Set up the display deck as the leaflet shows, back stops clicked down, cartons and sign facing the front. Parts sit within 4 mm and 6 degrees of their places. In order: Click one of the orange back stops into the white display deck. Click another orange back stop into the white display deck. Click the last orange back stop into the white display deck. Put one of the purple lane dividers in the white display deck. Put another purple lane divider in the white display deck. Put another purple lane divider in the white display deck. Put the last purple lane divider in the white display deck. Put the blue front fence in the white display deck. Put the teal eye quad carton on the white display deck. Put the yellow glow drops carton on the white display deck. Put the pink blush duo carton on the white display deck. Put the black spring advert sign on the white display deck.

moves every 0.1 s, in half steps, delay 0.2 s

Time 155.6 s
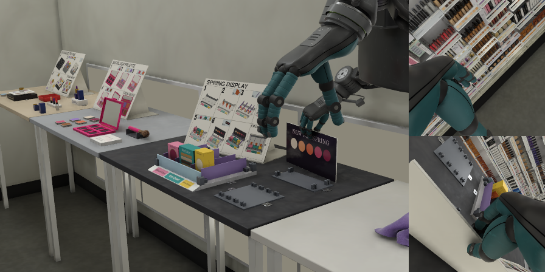C515 R582620708482591538410500456003t515536624i524554626m506555625r490540566e653551630 L530546442500600500594500534096t515512623i521394624m504394625r488393622e621546414

Rt500507497i499496498m500498498r500500499
Rt501513495i498494497m499496497r500500497
R500496500t501514495i498493497m499495498
R500476500r500500497e502498495
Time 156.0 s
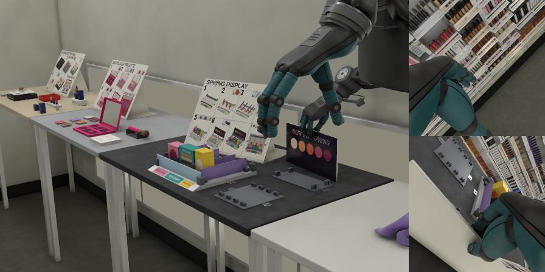C515 R582620708482591538410500456001t515538624i524553625m507554624r490540565e653551630 L530546442500600500594500534096t515512623i521394624m504394625r488393622e621546414

R500452500t502512496r500500497e504496490
R501426502e505496487
R499408503r500500497e505494491
R484400509e502494506
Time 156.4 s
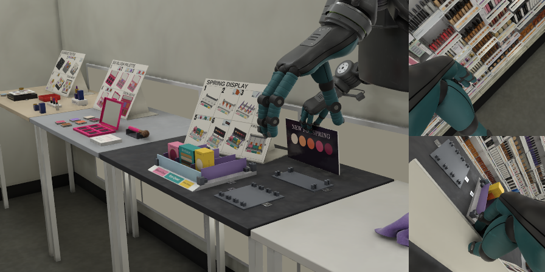C515 R582614708482591538410500456000t515538624i523552625m506553625r490540561e654550629 L530546442500600500594500534096t515512623i521394624m504394625r488393622e621546414

R465404515501498502500r500501497e488506524
R436420524501496502500e465534547
R414442533501494502500e440558564
R393468540501494502500r500501499e411578574
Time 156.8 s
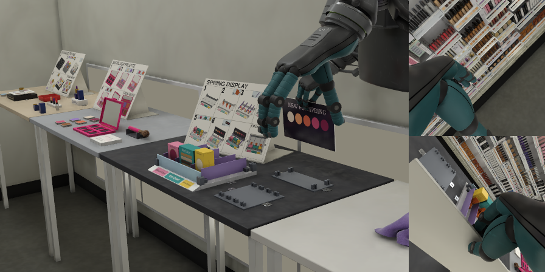C515 R577594711481591538410500456000t515538624i523552625m506553625r490541558e653550630 L530546442500600500594500534096t515512623i521394624m504394625r488393622e621546414

R386486543503494501500e394580572
R382496545503494501500e401552574
R382498545503494501500r500501499
R384498544503492501500
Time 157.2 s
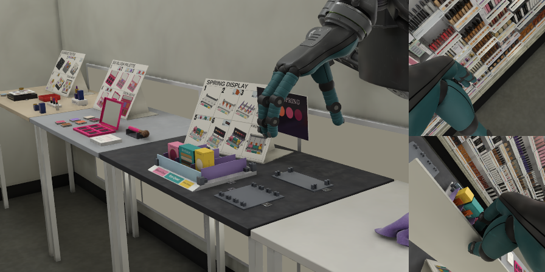C515 R555588719478590538413499451000t515538624i523552625m506553625r490542557e637565644 L530546442500600500594500534096t515512623i521394624m504394625r488393622e622546414

R383500542503492503500
R389510540503494503500
R399524538503494501500
R421546529
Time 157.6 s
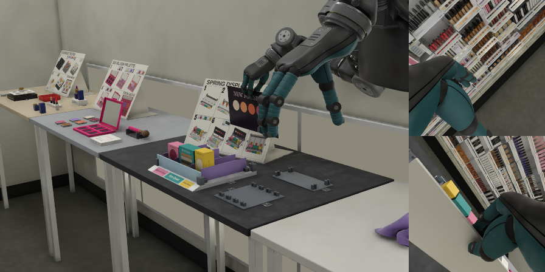C515 R530588729475589537415499447000t515538624i523552625m506553625r490543556e619566660 L530546442500600500594500534096t515512623i521394624m504394625r488393622e621546414

R442562522501498502500
R470566510501498502500
R488554503
R498532501
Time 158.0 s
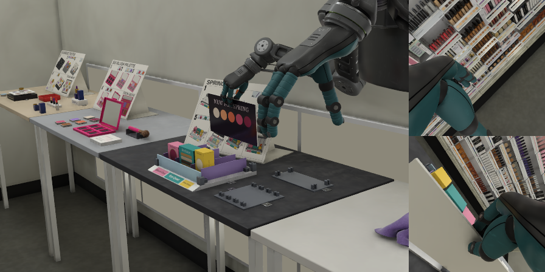C515 R515598735474589537417498444000t515538624i523552625m506553625r490543556e605565668 L530546442500600500594500534096t515512623i521394624m504394625r488393622e621546414

hold
hold
hold
hold
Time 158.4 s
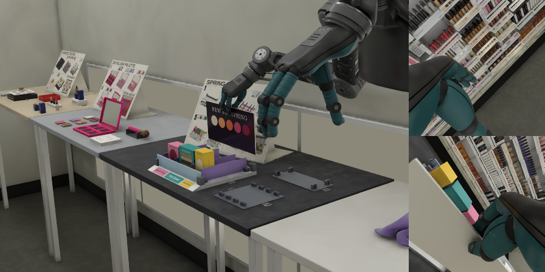C515 R514603735473589537417498444000t515538624i523552625m506553625r490543556e603567667 L530546442500600500594500534096t515512623i521394624m504394625r488393622e621546414

hold
R502500499
hold
hold
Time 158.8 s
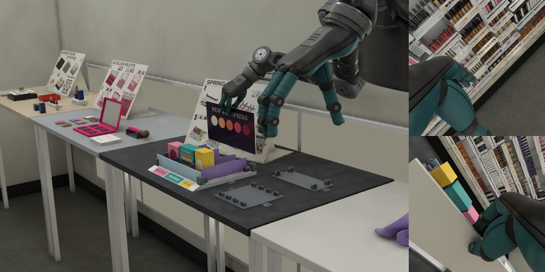C515 R514603735473589537417498444000t515538624i523552625m506553625r490543556e603567667 L530546442500600500594500534096t515512623i521394624m504394625r488393622e622546414

hold
R497508497500500504500
R493518494499502507500
R492522492499502507500
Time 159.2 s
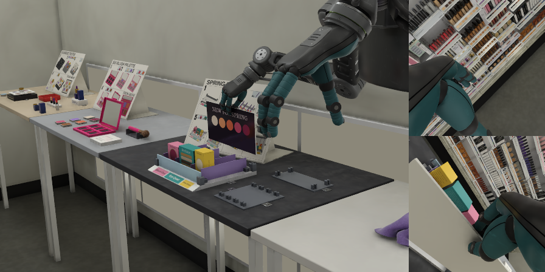C515 R514603735473589537417498444000t515538624i523552625m506553625r490543556e603567667 L530546442500600500594500534096t515512623i521394624m504394625r488393622e622546414

R493518494499502507500
R497510497
hold
hold
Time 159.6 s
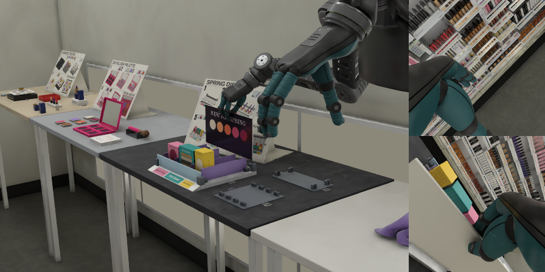C515 R512608733469588537417493445000t515538624i523552625m506553625r490543556e603570665 L530546442500600500594500534096t515512623i521394624m504394625r488393622e622546414

hold
R499500498501498502500
hold
R499502498
